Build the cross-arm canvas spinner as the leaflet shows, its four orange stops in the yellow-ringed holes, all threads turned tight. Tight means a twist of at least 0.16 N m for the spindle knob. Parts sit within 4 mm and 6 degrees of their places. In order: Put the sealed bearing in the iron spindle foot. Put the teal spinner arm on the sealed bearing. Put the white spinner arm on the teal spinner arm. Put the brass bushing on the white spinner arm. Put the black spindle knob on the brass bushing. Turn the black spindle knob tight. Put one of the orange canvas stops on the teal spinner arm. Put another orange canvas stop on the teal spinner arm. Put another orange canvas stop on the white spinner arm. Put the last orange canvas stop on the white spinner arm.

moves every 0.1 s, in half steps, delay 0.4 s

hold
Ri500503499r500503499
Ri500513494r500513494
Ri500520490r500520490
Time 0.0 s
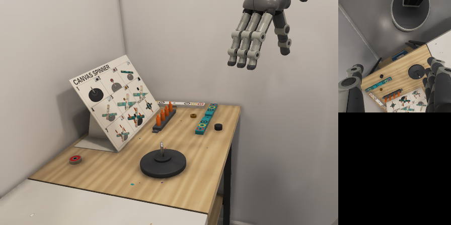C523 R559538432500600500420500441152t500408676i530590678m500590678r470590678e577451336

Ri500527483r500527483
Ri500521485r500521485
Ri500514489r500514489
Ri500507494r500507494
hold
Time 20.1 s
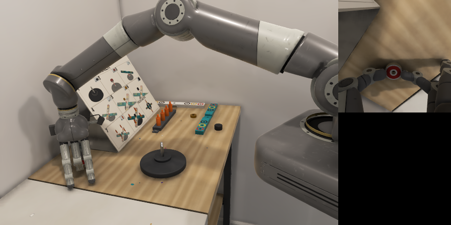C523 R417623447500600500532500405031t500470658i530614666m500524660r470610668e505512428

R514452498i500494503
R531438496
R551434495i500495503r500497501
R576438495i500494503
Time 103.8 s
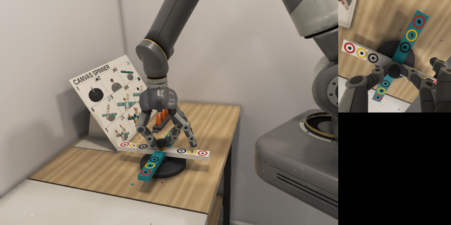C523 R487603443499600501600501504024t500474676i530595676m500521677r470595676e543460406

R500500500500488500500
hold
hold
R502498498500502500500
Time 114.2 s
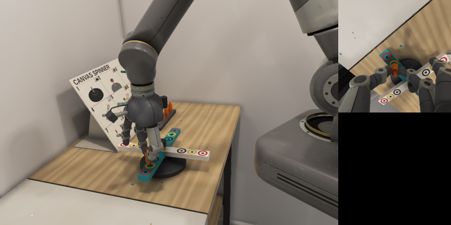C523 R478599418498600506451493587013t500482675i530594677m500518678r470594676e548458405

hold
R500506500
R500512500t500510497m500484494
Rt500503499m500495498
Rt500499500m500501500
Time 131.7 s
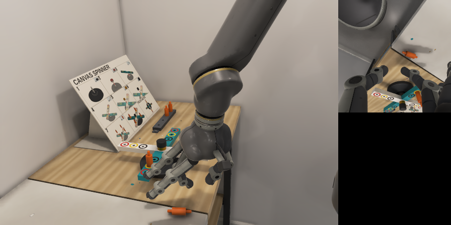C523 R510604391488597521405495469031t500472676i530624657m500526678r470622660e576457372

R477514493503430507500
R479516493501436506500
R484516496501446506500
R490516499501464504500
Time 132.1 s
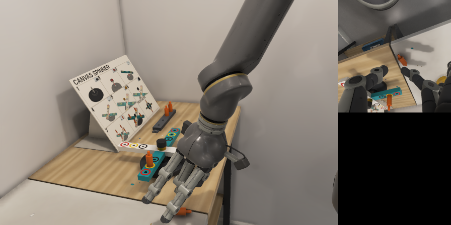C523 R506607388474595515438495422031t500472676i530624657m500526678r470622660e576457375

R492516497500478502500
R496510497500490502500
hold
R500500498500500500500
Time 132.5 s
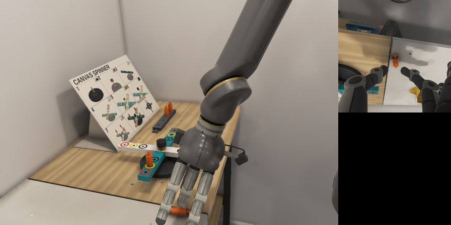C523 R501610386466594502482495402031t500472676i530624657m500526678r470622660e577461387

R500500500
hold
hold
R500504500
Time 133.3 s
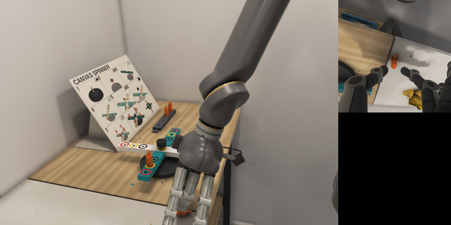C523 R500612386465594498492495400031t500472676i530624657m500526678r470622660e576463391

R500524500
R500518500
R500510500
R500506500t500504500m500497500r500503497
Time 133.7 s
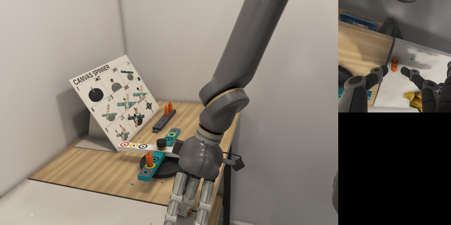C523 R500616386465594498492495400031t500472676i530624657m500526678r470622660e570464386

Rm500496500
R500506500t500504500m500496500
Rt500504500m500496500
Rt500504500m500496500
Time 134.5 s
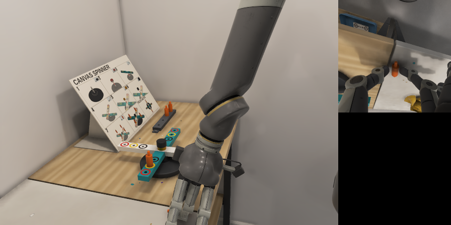C523 R500620386465594500491496400024t500475675i530624657m500521678r470621661e563465378

Rt500499500m500496500
R501506496t500499500m500499500
Rt500503499i500498502m500497498r500503497
Rt500505499i500493506m500495498r500499500
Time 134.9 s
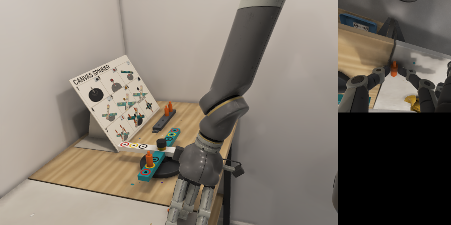C523 R500620386465594500491496400017t500477676i530624657m500517678r470621661e563465378

Ri500493506r500497502
Ri500492506m500497499r500497502
Ri500492506r500499500
Ri500492506r500502499
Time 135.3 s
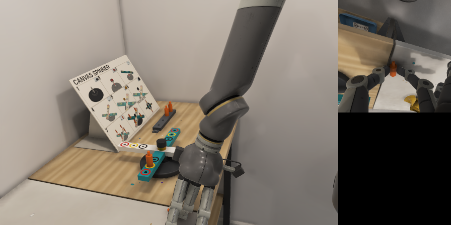C523 R500620386465594500492496400015t500476676i530624657m500514678r470620661e563465378

R501504496i500492505
R501496496i500495503r500504497
R500484498i500497502
R502476502498504500500t500503499i500498501
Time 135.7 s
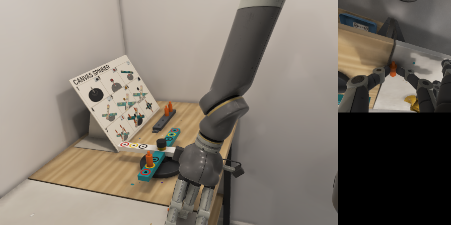C523 R500620386465594500491496400013t500477675i530615665m500513677r470611668e563465378

R501474504498506498500t500502499i500500499m500497499r500503497
R499476504498504498500i500502499r500504497
R499476506498504498500i500503498r500505496
R499476506498506498500i500503499e526494514
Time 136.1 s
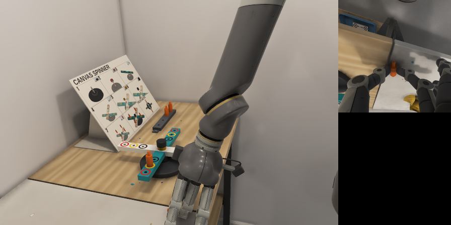C523 R500618386465594499492496400013t500478675i530607670m500514677r470612668e566464382

R497466518499520492500e527494508
R495454534497538481500e528496516
R495452546492550475500i500501499r500505496e517504521
R495460550488554472500
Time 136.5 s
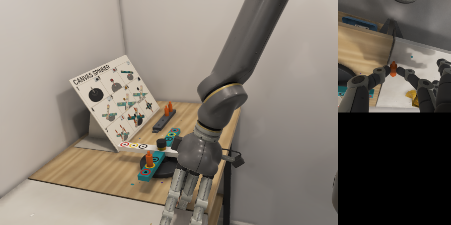C523 R500613387466594500488495401013t500478675i530609669m500514677r470612668e575464392

R494470552484558473500
R496476554481560475500i500499500
R498480556481558477500i500498501m500496499r500503497
R496482556479558479500t500503499i500497502r500503498
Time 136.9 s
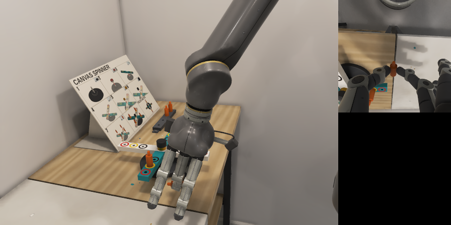C523 R500604394478598504462496407013t500478675i530610668m500514677r470612668e580463394

R496486558476558482500i500497502r500502498
R497488558474558484500i500497502
R500490557471558488500
R500492557471558492500i500498501m500495498r500496502
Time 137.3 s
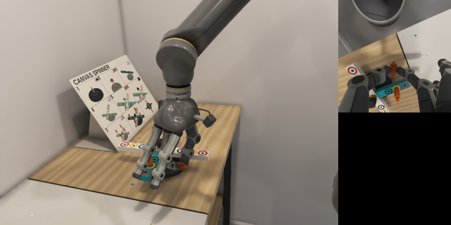C523 R499598405497600496426495433013t500478675i530610668m500514677r470612667e578467401

R501494559470558496500r500494504
R501494559470556498500r500493504
R502496555469556502500
R502498555471558506500
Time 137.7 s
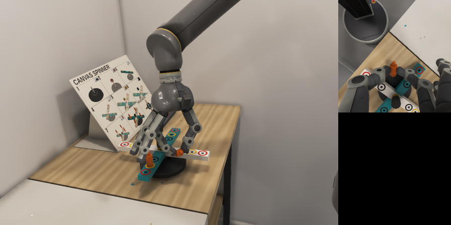C523 R498595417503597475404496473013t500478675i530607670m500514678r470613666e577475411

R504498555472558510500
R504498553472558512500
R504500553473558516500
R504504553475558519500e578520532
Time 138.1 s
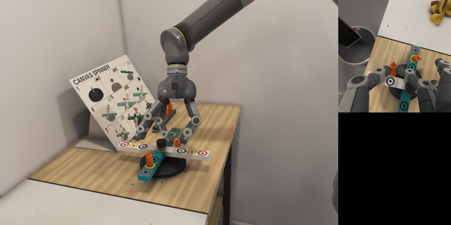C523 R498593429490589455402498518013t500478675i530605671m500514677r470606670e581482421

R507504552479558521500
R505504549480558523500
R503506547484558526500
R503508547486558528500
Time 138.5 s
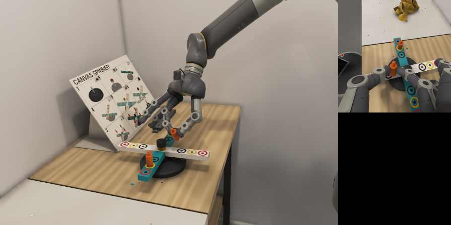C523 R498593441461576448419499559013t500478675i530605671m500514677r470605671e594487429

R503510545490556529500
R502512541494552527500
R501512533497546522500
R500512524499536518500
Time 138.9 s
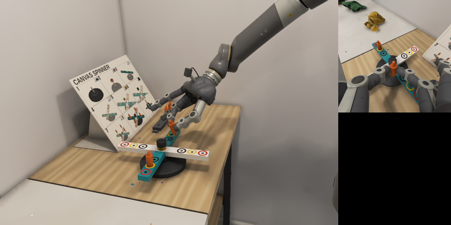C523 R498593453429559462453499588013t500478675i530605671m500514677r470605671e612492434

R500512516500526514500
R501512510501516510500
R500508502501508504500t500502500i500501500m500497499r500501500
Ri500503499r500503499
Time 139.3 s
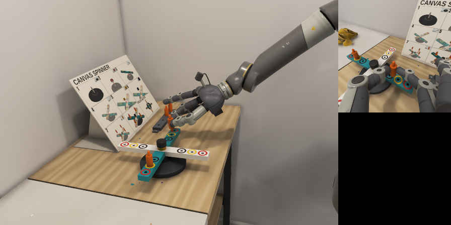C523 R498595463410542491490500600013t500478675i530605671m500514677r470605671e635508439

Ri500503498r500503498
Rt500503499i500502498r500502498
R500500500
R500504500
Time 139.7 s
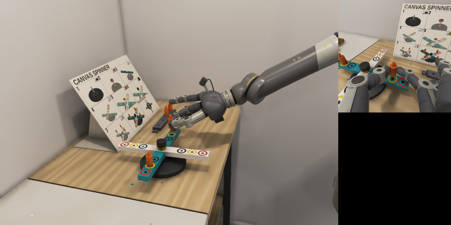C523 R498598466407535504504500600013t500478675i530606671m500514677r470606670e648528441

R498510500
R498512500
R500512500500502498500
R502510498
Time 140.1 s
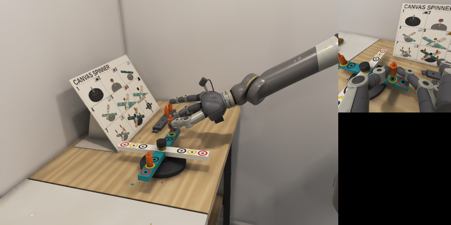C523 R498598466407535504504500600013t500478676i530609669m500514678r470609669e648528441

R500508498500500500500
R500508500
R500508500
R500506500
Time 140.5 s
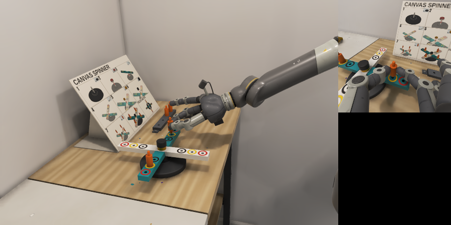C523 R498600466407536504505500600013t500478676i530609668m500514678r470609668e648531441

hold
hold
hold
R500502500
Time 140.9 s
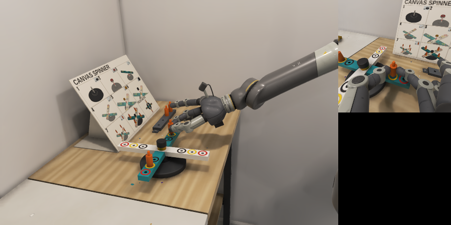C523 R498602466407536504505500600013t500478676i530609668m500514678r470609668e648533442

R500506500
R500508500
R500506500i500501500m500497499r500501500
Rt500501500m500499500
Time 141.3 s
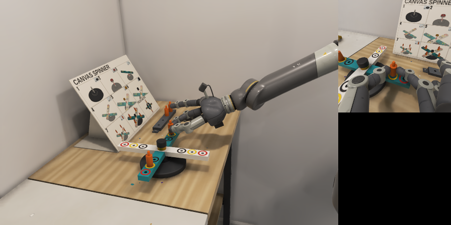C523 R498602466407536504505500600013t500478676i530609668m500514678r470609668e648533442

Rt500499500i500499500m500501500r500499500
Rt500498500m500502500r500499500
Rt500496500m500503500
Rt500495500i500501500m500504500
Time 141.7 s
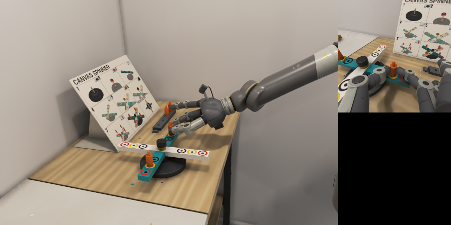C523 R498604466407536504505500600013t500478676i530610668m500514678r470610668e648534442

Rt500494500i500508495m500510500r500508495
Rt500497500i500511492r500511492
Ri500511492r500512492
Ri500508494m500503500
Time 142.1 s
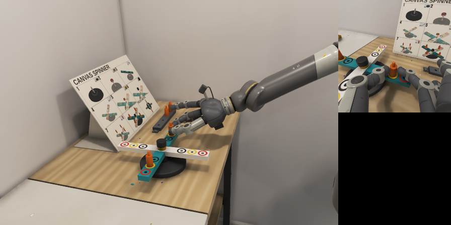C523 R498604466407536504505500600018t500475676i530608668m500517678r470609668e648534442

Ri500505496r500504496
Ri500503498
Rr500503497
Ri500501499
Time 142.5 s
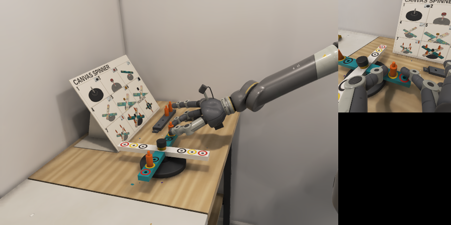C523 R498604466407536504505500600031t500471676i530620660m500525678r470622660e648534442

Rr500505496
Rr500505496
R500492500r500503497
R500480500r500501499
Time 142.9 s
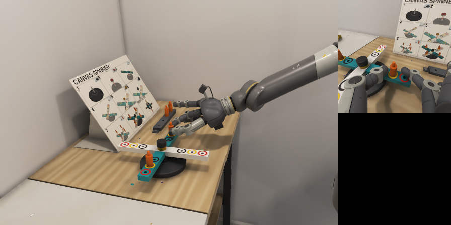C523 R498604466407536504505500600032t500471676i530625657m500526678r470621661e648534442

R500466500
R500454500r500502498
R503446507499506492500
R506450515498514484500
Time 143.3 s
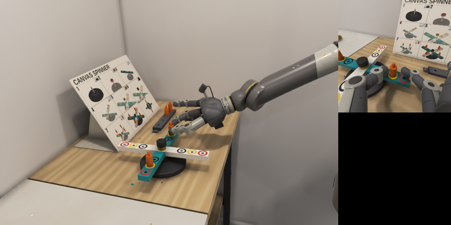C523 R498603466407536504505500600032t500471676i530624657m500526678r470624658e648534442

R510466528498524471500
R515484537495532463500r500503497e455398477
R514494541494536461500e439402477
R514500541492534460500e425410477
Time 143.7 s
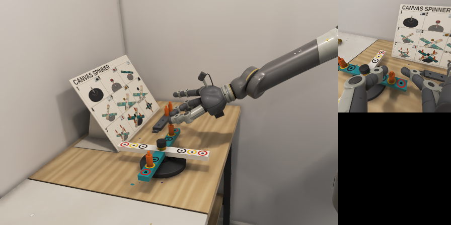C523 R499592467409540507508500600032t500471676i530624657m500526678r470623659e648523440

R514502542489534462500e430436484
R512504540485534463500e436464495
R512506540483534463500e431478500
R514508544480536461500
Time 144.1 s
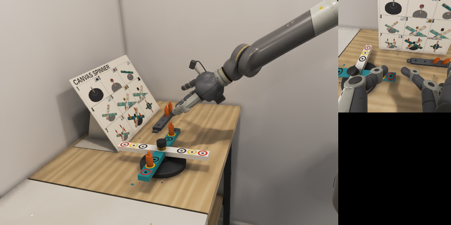C523 R502590476426563525531499595032t500471676i530625657m500526678r470622659e639502435

R513512548478538460500
R515514551473538464500
R515518551471536465500
R515520547472534470500
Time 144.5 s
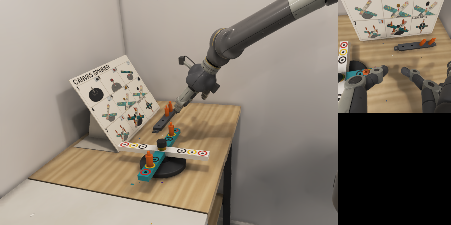C523 R506591485454583532554498584032t500471676i530625657m500526678r470622659e625492433

R512522544474532472500
R511526538475528476500
R509528532478522483500e439574519
R507526521485514490500e463562517
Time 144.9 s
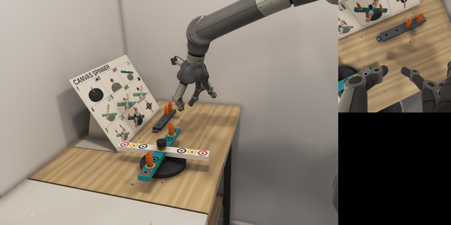C523 R510594496485597521575497566032t500471676i530625657m500526678r470622659e606496436

R506522511493508493500e478540509
R502512502e491518505
hold
hold
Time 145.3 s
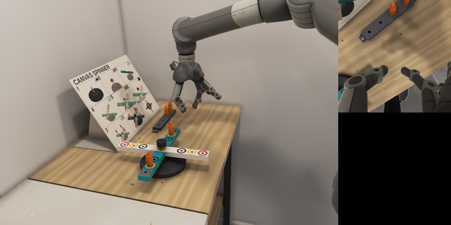C523 R513600503502600505586496551032t500471676i530625657m500526678r470622659e590510441

hold
B501500500
B509500500
B524500500
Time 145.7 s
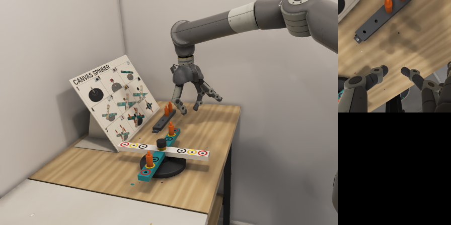C523 R513602503505600503587495550032t500471676i530625657m500526678r470622659e587515442

B538500500
R497506506 B549500500
B554500499
B555500499
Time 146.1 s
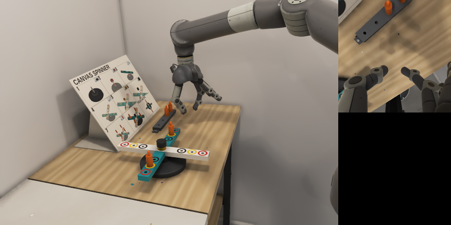C523 R512601505504600503587495550032t500471676i530625657m500526678r470622659e586515443

B550500500
B542500500
B529500500
B513500500
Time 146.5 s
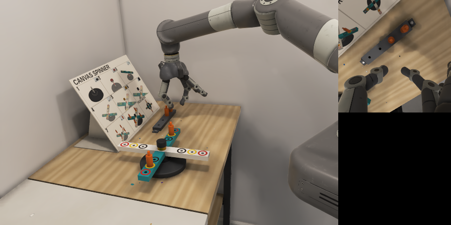C523 R499602523505600503587495550032t500471676i530625657m500526678r470622659e574515459

hold
hold
hold
hold
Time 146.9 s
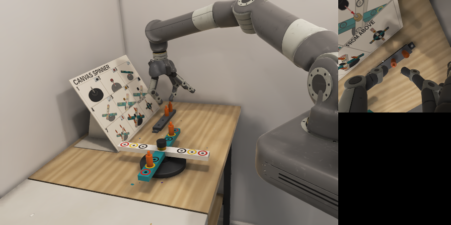C523 R488602536505600503587495550032t500471676i530625657m500526678r470622659e562515474

hold
hold
hold
R500508500
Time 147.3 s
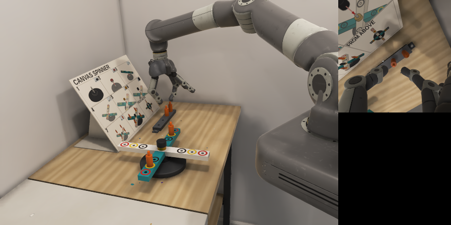C523 R489602536505600503587495550032t500471676i530625657m500526678r470622659e562515474

R500518498
R500532498
R500540500
R500540500
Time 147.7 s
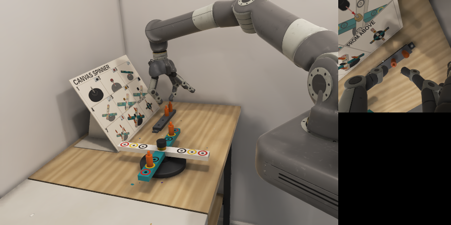C523 R489602536505600503587495550032t500471676i530625657m500526678r470622659e562515474

R498532500
R500522500
R500514500
hold
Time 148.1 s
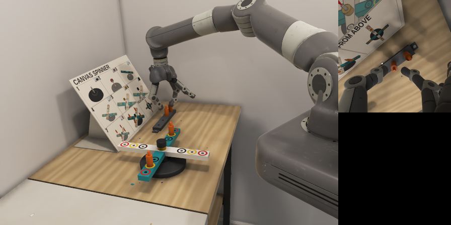C523 R489610535505600503587495550032t500471676i530625657m500526678r470622659e562518475

hold
hold
Rt500505500m500495500r500502498
hold
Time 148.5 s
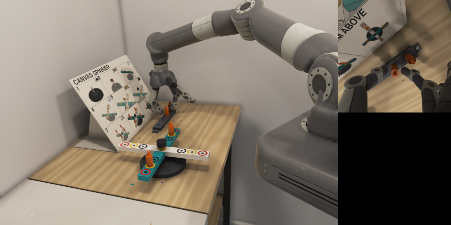C523 R489614535505600503587495550032t500471676i530625657m500526678r470622659e562521476

Rt500505500
Rt500505500m500495500r500503497
Rt500505500
Rt500505500m500495500
Rt500505500m500495500
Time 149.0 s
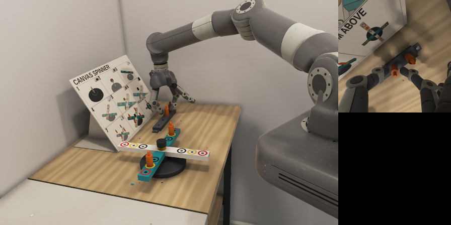C523 R489614535505600503587495550024t500475676i530625657m500522678r470621660e562521476

Rt500503499i500499501m500495498r500503497
Rt500507497i500494505m500487495r500500499
Rt500512494i500493506m500479490r500496503
Rt500513494i500492506m500479491r500494505
Rt500514494i500492506m500479491r500495504
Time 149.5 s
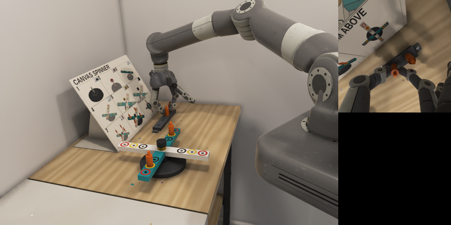C523 R489614535505600503587495550016t500480676i530625657m500519679r470621660e562521476

Rt500514495i500492506r500496503
Ri500492505
Ri500492505r500497502
R500494500i500492505
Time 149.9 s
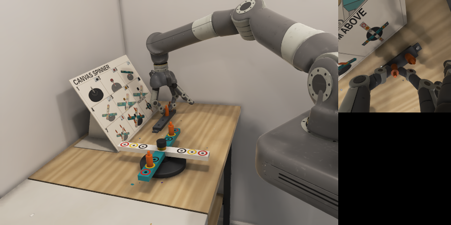C523 R489614535505600503587495550013t500481675i530618662m500517677r470614666e562521476

R500482500i500492505
R501462494i500492504r500499501
R504444484500498500500i500493503r500498501
R510434461498496500500i500495502r500499500
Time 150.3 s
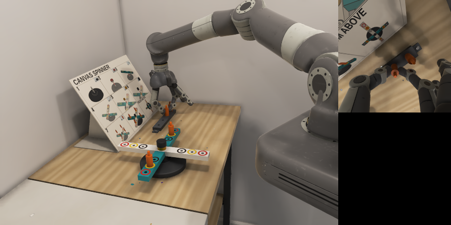C523 R489614535505600503587495550013t500481675i530608669m500517677r470610669e562521476

R514432431498492500500i500496502
R518442406500488500500
R522454390500488500500
R523466384498488500500
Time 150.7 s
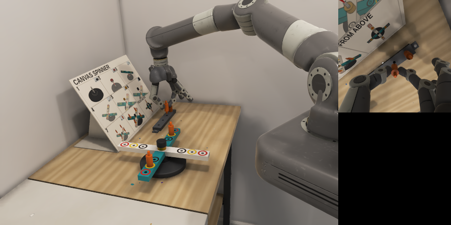C523 R489607534504600503586495550013t500481675i530598675m500517677r470607671e564516475

R524476380496486499500e547440467
R524482380496486499500e541448468
R524488378498488498500e534448464
R524492378498486498500
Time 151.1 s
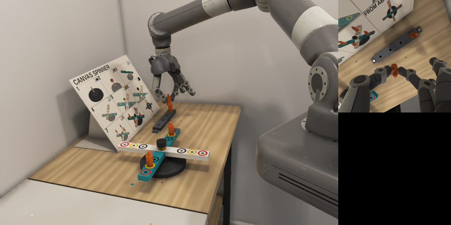C523 R493594515504600504582494556013t500481675i530594676m500517677r470602674e575498469

R524496378498486500500
R526498378498486500500
R526502378496486499500
R522508380496486499500e511472469
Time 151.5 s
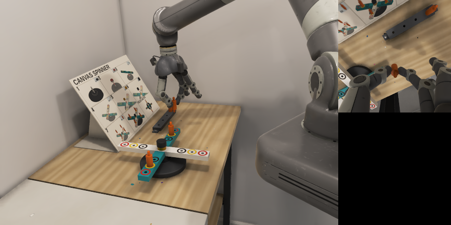C523 R498589489504600505577494564013t500481675i530594677m500517677r470602674e584484461

R521512384498488500500e504476472
R522516394498488500500
R519518412498490500500
R511520437498492500500
